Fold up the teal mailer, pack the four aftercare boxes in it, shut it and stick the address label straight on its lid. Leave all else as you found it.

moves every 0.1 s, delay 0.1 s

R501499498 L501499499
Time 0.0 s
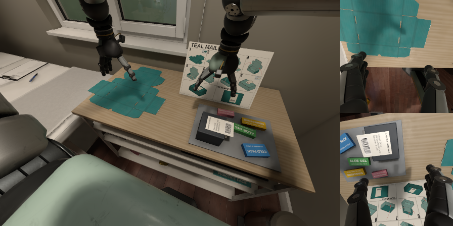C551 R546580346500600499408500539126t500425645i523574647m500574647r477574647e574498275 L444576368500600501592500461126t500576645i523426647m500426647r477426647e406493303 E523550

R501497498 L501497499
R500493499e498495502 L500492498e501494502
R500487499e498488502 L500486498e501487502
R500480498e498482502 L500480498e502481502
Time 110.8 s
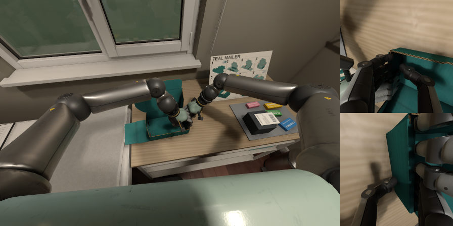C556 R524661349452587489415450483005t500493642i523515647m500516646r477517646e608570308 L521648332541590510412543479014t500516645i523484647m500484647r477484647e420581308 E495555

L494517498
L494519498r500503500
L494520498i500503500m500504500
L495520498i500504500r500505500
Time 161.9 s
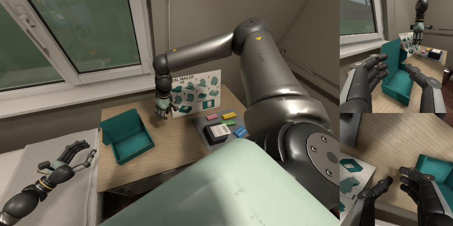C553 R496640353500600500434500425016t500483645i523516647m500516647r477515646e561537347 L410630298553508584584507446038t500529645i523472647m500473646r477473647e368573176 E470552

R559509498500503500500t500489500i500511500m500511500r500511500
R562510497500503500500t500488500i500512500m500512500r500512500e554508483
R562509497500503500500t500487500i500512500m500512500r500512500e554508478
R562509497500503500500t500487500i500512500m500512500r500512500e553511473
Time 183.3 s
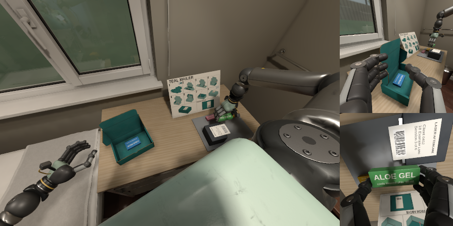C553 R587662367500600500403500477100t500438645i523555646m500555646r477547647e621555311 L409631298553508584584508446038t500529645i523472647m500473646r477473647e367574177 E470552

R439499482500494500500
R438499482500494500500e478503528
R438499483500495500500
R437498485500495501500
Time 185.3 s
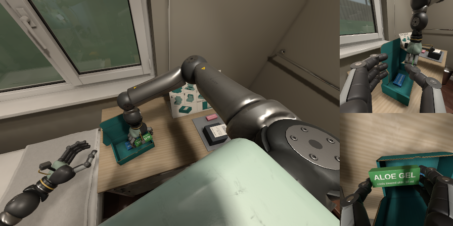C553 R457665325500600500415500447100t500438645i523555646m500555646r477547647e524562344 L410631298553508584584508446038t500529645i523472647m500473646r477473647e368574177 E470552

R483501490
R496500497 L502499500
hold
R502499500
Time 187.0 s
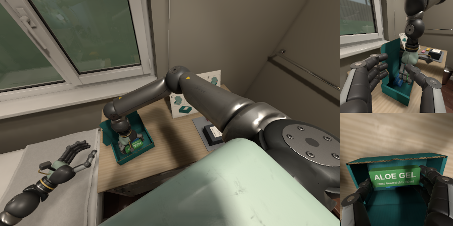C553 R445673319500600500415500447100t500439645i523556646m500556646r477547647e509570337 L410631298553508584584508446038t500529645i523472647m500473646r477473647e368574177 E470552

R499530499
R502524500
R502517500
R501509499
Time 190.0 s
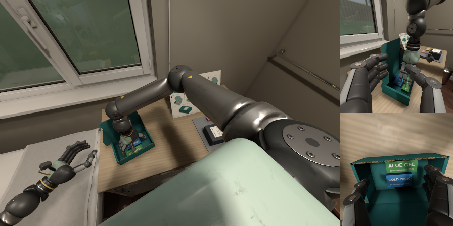C553 R450669321499600501415500447123t500429645i523569647m500570646r477569647e512568339 L410631298553508584584508446038t500529645i523472647m500473646r477473647e368574177 E470552

R552490526
R555498528
R555500529
R555499528e552491507
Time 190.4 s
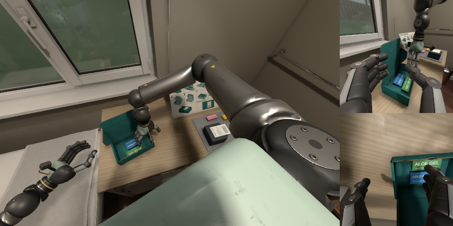C553 R471665332500600501415500447123t500429645i523569647m500570646r477569647e533562347 L410631298553508584584508446038t500529645i523472647m500473646r477473647e368574176 E470552

R555499527500501499500
R555499526500502500500
R556498526500503500500
R556498525500503500500
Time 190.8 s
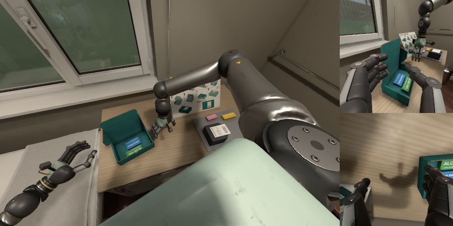C553 R495665344499600501414500449123t500429645i523569647m500570646r477569647e557559348 L409631298553508584584508446038t500529645i523472647m500473646r477473647e368574176 E470552

R556498524500503500500e548492489
R557498524500503499500
R555497524500503499500
R556498525500503500500
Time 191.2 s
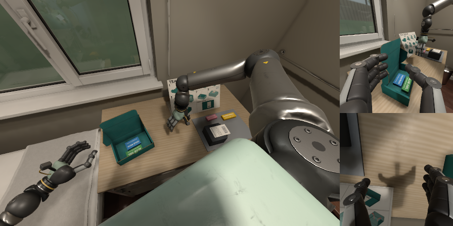C553 R519665355500600500412500453123t500429645i523569647m500570646r477569647e579557344 L409632298553508584584508446038t500529645i523472647m500473646r477473647e367574177 E470552

R555498525500503500500
R556498524500503500500
R555497524500503500500
R556497525500503499500
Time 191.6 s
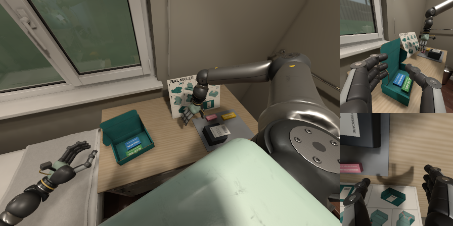C553 R542664366499600500410499457123t500429645i523569647m500570646r477569647e597556335 L409632298553508584584508446038t500529645i523472647m500473646r477473647e367574177 E470552

R555497524500503499500
R553498523501503500500e516496488
R552498522501503500500
R547497521501503500500
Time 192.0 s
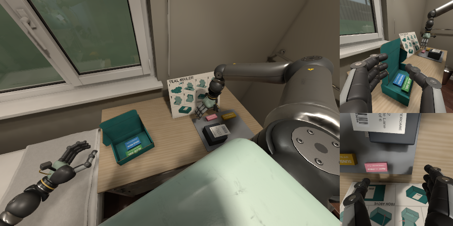C553 R566663377499600500408500461123t500429645i523569647m500570646r477569647e606555328 L409632298553508584584508446038t500529645i523472647m500473646r477473647e367574177 E470552

R538498516500503499500
R525498510
R511498504
R502499500
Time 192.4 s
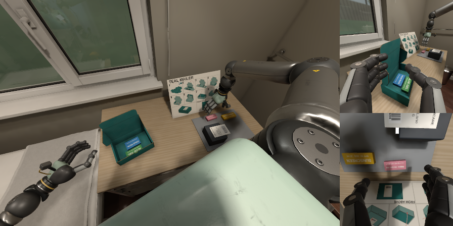C553 R580662384500600500407500464123t500429645i523569647m500570646r477569647e609555325 L409631298553508584584508446038t500529645i523472647m500473646r477473647e367574177 E470552

hold
hold
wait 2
R499499499
hold
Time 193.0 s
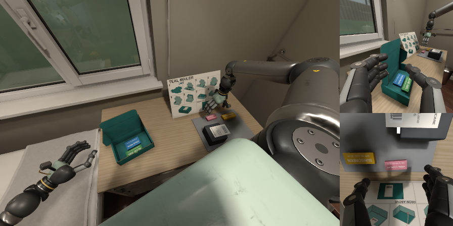C553 R580663384500600500407500463123t500429645i523569647m500570646r477569647e609555325 L409631298553508584584508446038t500529645i523472647m500473646r477473647e367574177 E470552

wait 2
Rt500504500i500496500m500495500r500496500
Rt500504501i500498501m500497501r500498501
Rt500512503i500494502m500494502r500494502
Rt500501500i500498500m500498500r500498500
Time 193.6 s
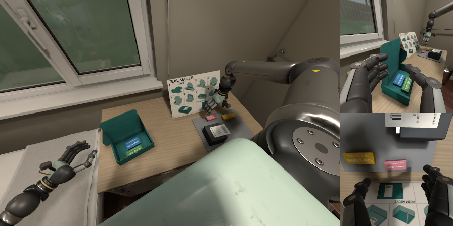C553 R580663384500600500407500463117t500432645i523567647m500567647r477567647e609555325 L409631298553508584584508446038t500529645i523472647m500473646r477473647e367574177 E470552

Rt500505501i500497500m500496500r500497500
Rt500513502i500493501m500492501r500493501
Rt500498499i500501499m500501500r500501499
Rm500503499r500502499
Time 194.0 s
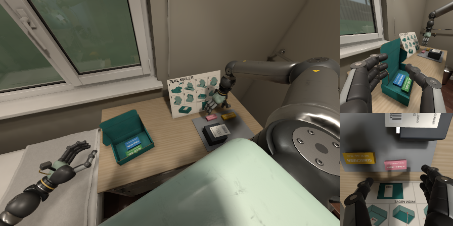C553 R580663384500600500407500463106t500439647i523563648m500562647r477563648e609555325 L409631298553508584584508446038t500529645i523472647m500473646r477473647e367574177 E470552

R500508499
R500526499
R501540499m500501500
R501546499
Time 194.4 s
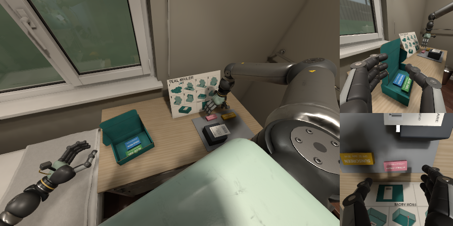C553 R580668384500600500407500463112t500434645i523565647m500564647r477564647e607556327 L409631298553508584584508446038t500529645i523472647m500473646r477473647e367574177 E470552

R500543499
R500533499e485513509
R500521499e489507506
R500508499
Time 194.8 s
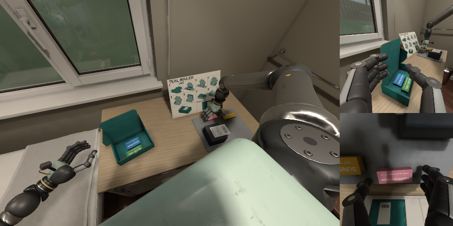C553 R580686383500600500407500464113t500434645i523565647m500565647r477564647e600563331 L409631298553508584584508446038t500529645i523472647m500473646r477473647e367574176 E470552

hold
hold
Rt500504500i500496500m500497500r500497500
Rt500507500i500493500m500493500r500493500
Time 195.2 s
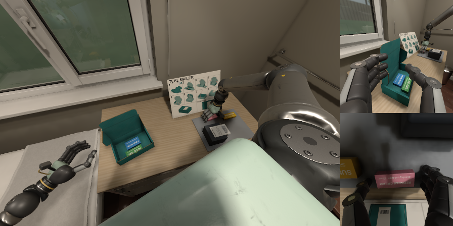C553 R580688384500600500407500464113t500434645i523565647m500565647r477564647e599564332 L409631298553508584584508446038t500529645i523472647m500473646r477473647e367574176 E470552

Rt500510500i500490500m500490500r500490500
Rt500509500i500489500m500489500r500489500
Rt500507500i500489500m500489500r500489500
Rt500506500i500489500m500489500r500489500
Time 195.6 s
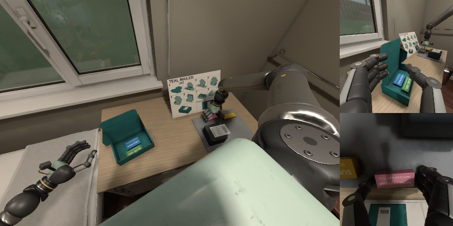C553 R580688384500600500407500464095t500443645i523555647m500555647r477555647e599564332 L409631298553508584584508446038t500529645i523472647m500473646r477473647e367574176 E470552

Rt500506500i500489500m500489500r500489500
Rt500507500i500495500m500495500r500495500
Rt500497500i500499500m500499500r500500499
Rt500501500i500499500m500499500r500500499
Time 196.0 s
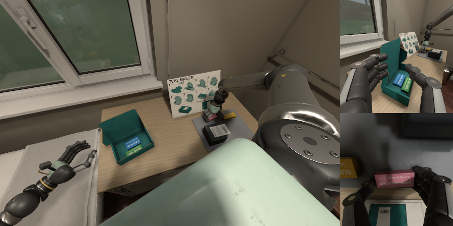C553 R580688384500600500407500464082t500447645i523545647m500546647r477544647e599564332 L409631298553508584584508446038t500529645i523472647m500473646r477473647e367574176 E470552

Rt500505500i500497500m500497500r500497500
Rt500509500i500496500m500496500r500496500
hold
Rt500511500i500492500m500491500r500493500
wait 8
R500485499
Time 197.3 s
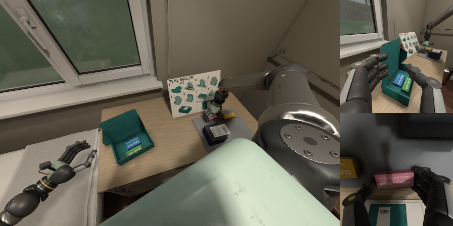C553 R580688384500600500407500464079t500448645i523543647m500544647r477540646e599564332 L409631298553508584584508446038t500529645i523472647m500473646r477473647e367574176 E470552

R500461499
R495445496
R487443492
R473456486500498500500
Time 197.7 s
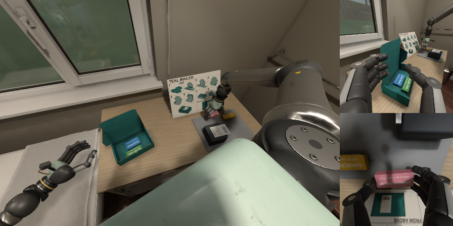C553 R579674383500600501407500464079t500447645i523543647m500544647r477540646e605558328 L409631298553508584584508446038t500529645i523472647m500473646r477473647e367574176 E470552

R457476480500497500500
R447491476499497500500e488496512
R444497475499497500500e482497515
R444499474500497500500e478499518
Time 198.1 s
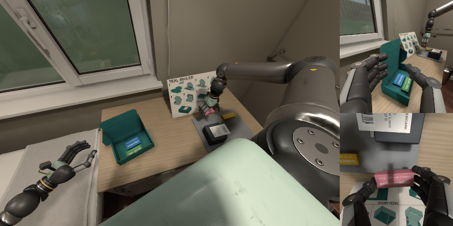C553 R562662376500600501408500460079t500447645i523543647m500544647r477540646e606554328 L409631298553508584584508446038t500529645i523472647m500473646r477473647e367574177 E470552

R445500473500497500500e474499520
R445500473500497500500e470501520
R445499475500497501500e466503521
R444499474499497501500
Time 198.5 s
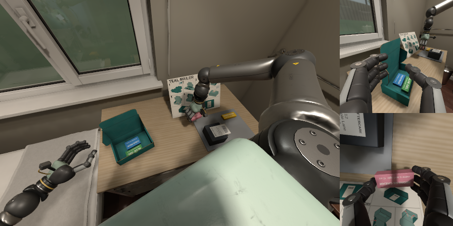C553 R539662365501600501410501456079t500447645i523543647m500544647r477540646e596554336 L409631298553508584584508446038t500529645i523472647m500473646r477473647e367574176 E470552

R445499474499497500500
R444499474500497500500
R445500474500497501500
R445499474500497501500e447502514
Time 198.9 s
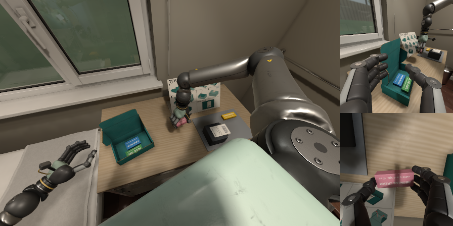C553 R514662354501600500412501452079t500447645i523543647m500544647r477540646e578555344 L409631298553508584584508446038t500529645i523472647m500473646r477473647e367574176 E470552

R445499474500497501500
R445499474500497500500
R446501473500498500500
R445502472500498501500
